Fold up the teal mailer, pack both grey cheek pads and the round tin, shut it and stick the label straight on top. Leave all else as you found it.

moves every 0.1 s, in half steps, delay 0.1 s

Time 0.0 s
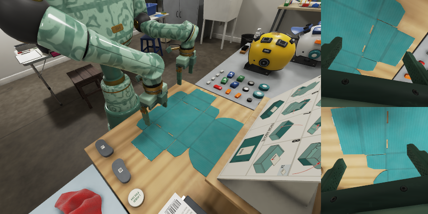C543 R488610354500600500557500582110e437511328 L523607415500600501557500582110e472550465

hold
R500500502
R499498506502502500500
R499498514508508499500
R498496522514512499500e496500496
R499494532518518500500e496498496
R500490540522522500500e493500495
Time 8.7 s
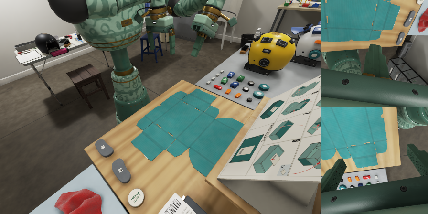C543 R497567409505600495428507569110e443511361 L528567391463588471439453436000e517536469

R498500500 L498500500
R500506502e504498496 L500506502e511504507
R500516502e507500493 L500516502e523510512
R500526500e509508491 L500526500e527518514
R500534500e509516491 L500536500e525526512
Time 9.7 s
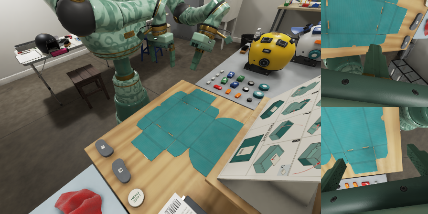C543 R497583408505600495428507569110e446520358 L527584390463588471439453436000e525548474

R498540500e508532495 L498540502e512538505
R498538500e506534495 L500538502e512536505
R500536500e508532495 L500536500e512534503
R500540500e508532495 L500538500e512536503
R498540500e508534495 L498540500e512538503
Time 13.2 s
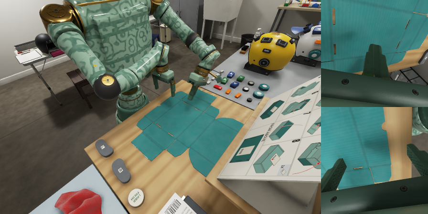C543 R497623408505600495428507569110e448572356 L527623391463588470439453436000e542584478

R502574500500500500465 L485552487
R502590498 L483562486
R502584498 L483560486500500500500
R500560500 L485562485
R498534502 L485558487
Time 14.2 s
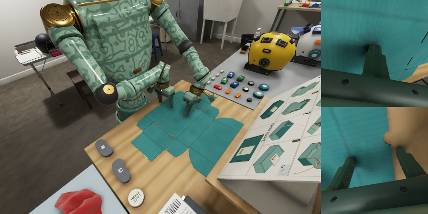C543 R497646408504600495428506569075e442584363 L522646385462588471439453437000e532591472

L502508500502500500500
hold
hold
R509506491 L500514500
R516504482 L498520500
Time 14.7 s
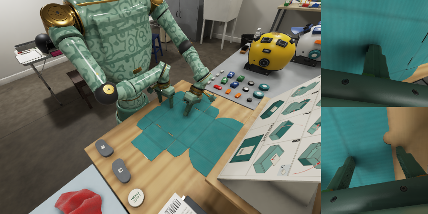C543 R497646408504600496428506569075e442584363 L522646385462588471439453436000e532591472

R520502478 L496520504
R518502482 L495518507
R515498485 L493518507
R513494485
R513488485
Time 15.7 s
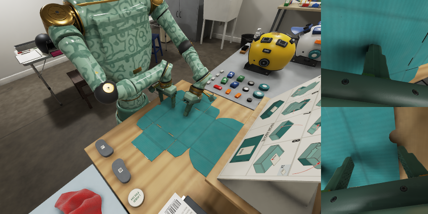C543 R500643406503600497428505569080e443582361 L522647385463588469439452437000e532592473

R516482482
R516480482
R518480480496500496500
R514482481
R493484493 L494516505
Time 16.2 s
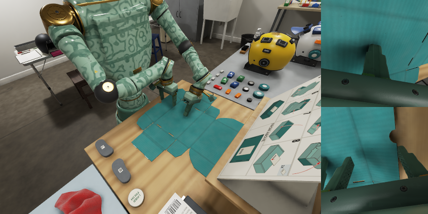C543 R501638405503600497428504569079e444581360 L522647385463588469439452437000e532592473

R468488501 L496514502
R453508496493500493500 L498512502
R454528482489500487500
R458538476487500485500
R462536475487500487500
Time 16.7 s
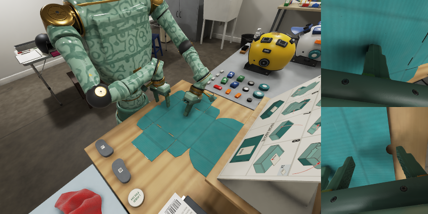C543 R492640402511599490429515569075e437582356 L522646385462588470439452436000e532592472

R476522484491500493500
R491508495
hold
hold
R513502487
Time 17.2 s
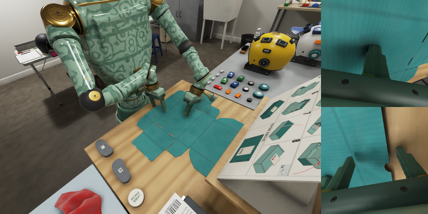C543 R488645399516598485430522568075e430585354 L522646385462588470439452436000e532592472

R522502478
R518492480502500502500
R511482489505500506500
R511474489507500507500
R513474487507500507500
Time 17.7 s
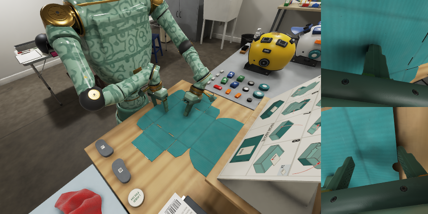C543 R491641396511599489428516568077e432581353 L522646385463588470439453436000e532592472

R518476482509500507500
R522478480510500503478 L496514502
R524474478515502489500
R528470473520502472466
R529480467524504460500
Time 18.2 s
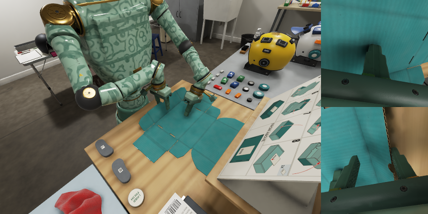C543 R495635393512599500429509569044e432578349 L523646385463588470439453437000e532591472

R529488463526504453500
R531494461518504460500
R533502461509504471500
R533512465503504484500
R529518469
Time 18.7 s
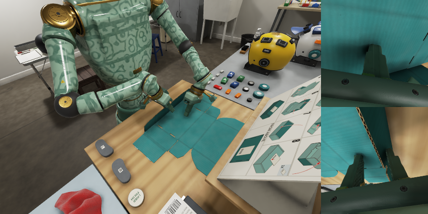C543 R503633384542589516435518574041e414581345 L523646385463588470439453436000e532592472

R518514480
R503506494
R481490516500500502500
R465482533501498506496
R469492529500494518500
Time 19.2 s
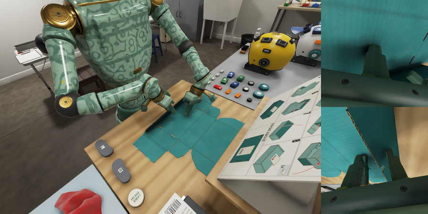C543 R502633385541589517435517574040e413581345 L523646385463588470439453436000e532592472

R481506516497492530494
R489514507495492537500
R489514507495492537484
R487508509498496522500
R487504511499498508482
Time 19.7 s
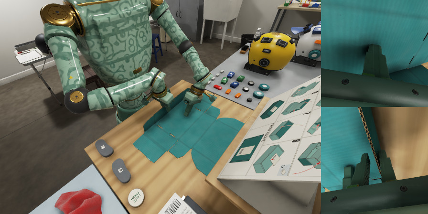C543 R498636388516598515428501569018e424578346 L523646385463588470439453436000e532592472

R485502513
R491500509
R493500507
hold
R494500505
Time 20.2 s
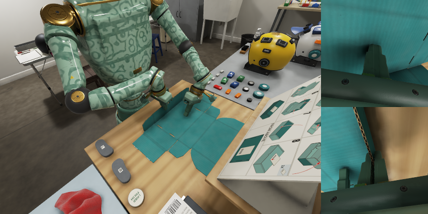C543 R496636390515598514428502569003e425578346 L522647385463588470439453437000e532592472

hold
hold
hold
L508482523492496505500
L520456546483494510500
R500500502500502500500 L538456567479494514500
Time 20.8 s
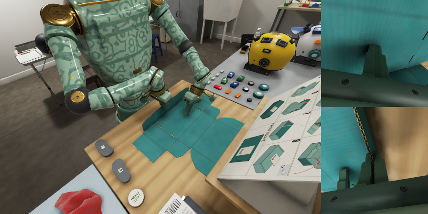C543 R495636390515598514427501569003e425578346 L523645387462587468440451437000e533592475

R502500500 L549478580479494514500
L556490585477494514500e500500606
L558494587477494512500
L558494587477492512500
L554494589479494512500
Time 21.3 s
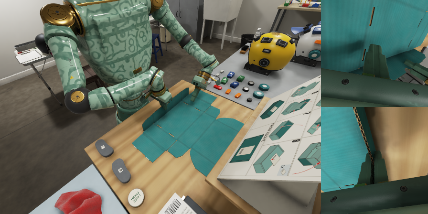C543 R496636390515598514428501569003e425578346 L535639408455574449450432446000e535592503

L531496596485496509500
L501498596492498505500
L461500584
L433502562
L419506509
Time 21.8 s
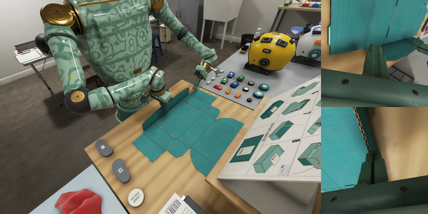C543 R496636390515598514428501569003e425578346 L536638434454565439456424452000e528585531

L424508461500500502500
L471504448
L520500458
L538500458
L529500449
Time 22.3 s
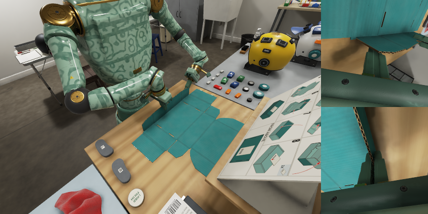C543 R496636390516598514428501570003e425578346 L529640425453564440457423452000e528590522

R498500500500498500500 L513498443
L499498442
L483498445
L471498450
L456498460
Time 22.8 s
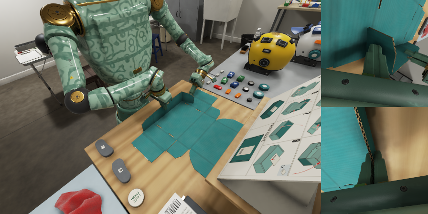C543 R496636390516598514428502570003e424578346 L530640412453564440457423452000e529594511

L447498473
L443498489
L444500501e473516511
L462500505
L492500503
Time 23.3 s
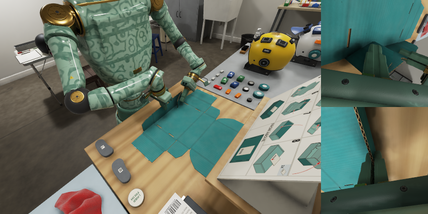C543 R495636390516598514428502569003e424578346 L517639406453564439457424452000e525598508

L534500499
L566500502
L572500521
L562500541
L535500533
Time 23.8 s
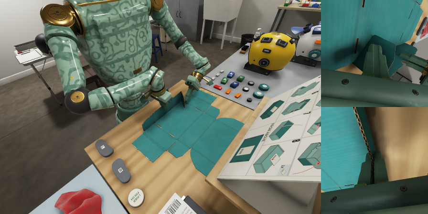C543 R496636390516598514428502569003e425578346 L526639408453564439457423452000e528596508

L513498513
hold
hold
L509474511
L518450522500500500510
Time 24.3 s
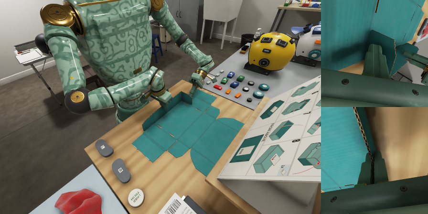C543 R496636390516598514428502569003e425578346 L531639412453564439457423452000e530594511

L520438526505502508500
R498496502 L520438526511504515513
R493470511498496498500 L523440530516504519500
R488442517496494496500 L525446534516504521512
R486428521496492496500 L530456541516504521500
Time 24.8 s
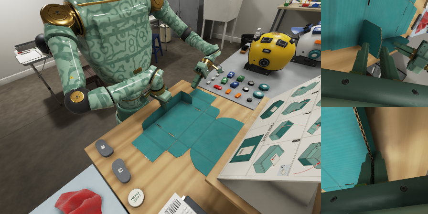C543 R495633390516598513427503569003e425577345 L537624419447564445463423448021e539585516

R486428523496492496500 L536468547518506520511
R484430526498490496500 L541480550518506522500
R483434532498486496500e517472490 L543492552518504522512
R476444542498480498500e522478496 L541506552518504520500
R469454553500474498500 L536522547518506520512
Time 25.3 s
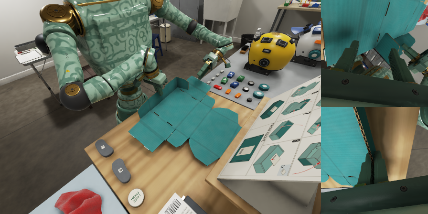C543 R491615397519597511422508562003e428568341 L546617432432559457476426437056e546575517

R467460557500472500500 L523542530518506520500
R469464555500474500500 L507556513516504519500
R481478536500484500500 L496566502511502513500
L492564497507502507500
R498498500 L494540497
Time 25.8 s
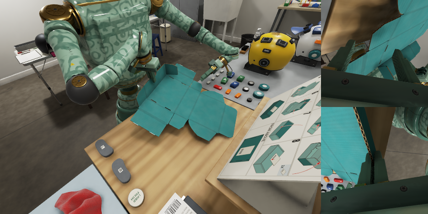C543 R483605410517597514411510544003e436563342 L551630439420550467487432428068e547579504

L498514498502500498503
R498498500500500500500
hold
R500500500
hold
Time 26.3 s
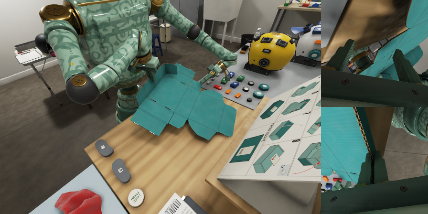C543 R483605410517597515411510544003e436563341 L551634439420551468487433427071e547580503

hold
hold
L487502471500502502492
L475504444502502504462
L477494442502502502500
L484482455500500500465
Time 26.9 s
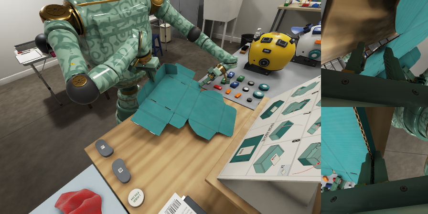C543 R483605410517597514411509544003e436563342 L547634430419550470487434426034e546581496

L489476467
L492478477
L495484484
hold
hold
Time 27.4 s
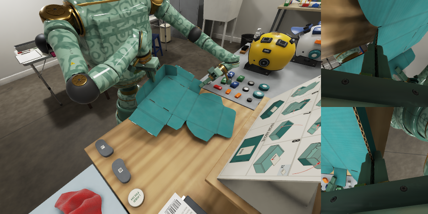C543 R482605410516598514411508544003e436563341 L547630424419550469487434426003e547580494

hold
R506496503504500502500 L494488501490502483500
R510492503509502507500 L492476503483504465500
R512488505511504509500 L490470505478504460500
R512490505511506507500 L488472505476504458500
R512492501511506507500 L486474501476506458500
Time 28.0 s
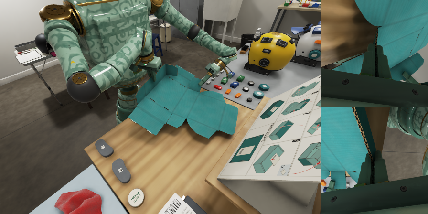C543 R484603410510598519411500545003e437561341 L546626424431564465471432432003e547579504

R512494499509506505500 L486476499476508458500
R512500495507508505500 L486478495474510460500
R509506493504508504500 L483480492472512460500
R507508491504508504500 L481484490472512458500
R507506491504508504500 L481486490470512461500
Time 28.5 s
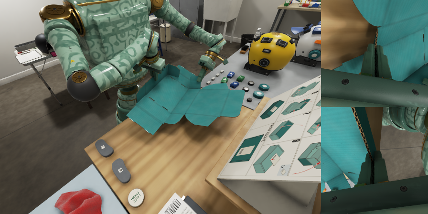C543 R486603410502597526414488550003e438560341 L544620423459578453441438448003e543579517

R507506491504508504500 L481488492470512461500
R509510489502508504500 L483490488472512460500
R522526474500510500500e488522505 L499500464477510464500
R536544457498510496500 L519512440483508467500
R543554448495512494500 L529520427485506469500
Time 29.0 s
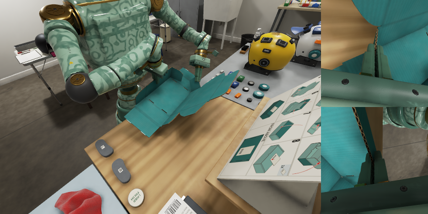C543 R489608405500596529420482558003e434565342 L543619417488575435416458467003e534587520

R545556446493512493500 L531520423483506469500
R545556446493512491500 L531522425483506471500
R545556448491510491500 L530522429483504471500
R542554454491508491500 L523524440484496473500
R535552465489506489500 L516526454484490473500
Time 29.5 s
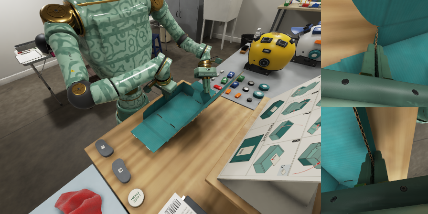C543 R501623390508597525427489567003e432572345 L553625397507566426407478472003e528596506

R524550476487502487500 L503524472484482473500e455530486
R515544487487498487500 L495522484486478475500e452526498
R510530495491498491500 L490518497486486479500e465516511
R504516500496498496500 L488514505484498483500e484504522
R502510502 L489514507487502485500e490500523
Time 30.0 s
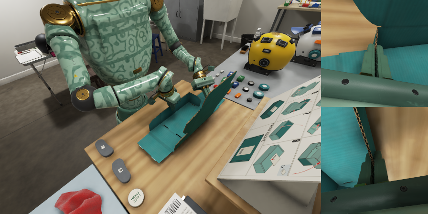C543 R505633386517597517428500570003e430577348 L555630392532554422409493459003e518602504

R502508502 L489516507487504487500
R500508502 L489514507487504487500
R500508502 L489514507489502487500e477508512
R500506504 L490510505493502493500e489504507
R502504504 L492510503
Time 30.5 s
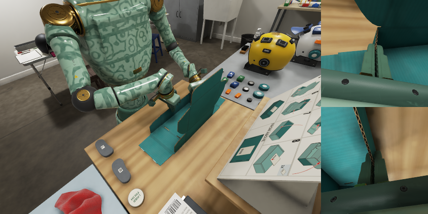C543 R505636385518597516429501570003e429578348 L553633394537539416409499459003e513603508

hold
hold
R502504504500498500517
hold
hold
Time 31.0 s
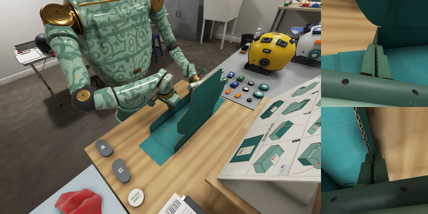C543 R506636385518597517429501570018e429578348 L553633393536540416408499460003e513603508

hold
R500494500
R500478500
R496462498500502502500
R477448494510516503500
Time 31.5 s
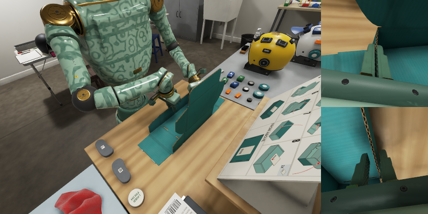C543 R506633386518597517428501570020e430578348 L553633393536539416408499460002e514603509

R457446486522534504495
R442464481537552507500
R438488480547566510493
R438500480551572509500
R440506477553572509494
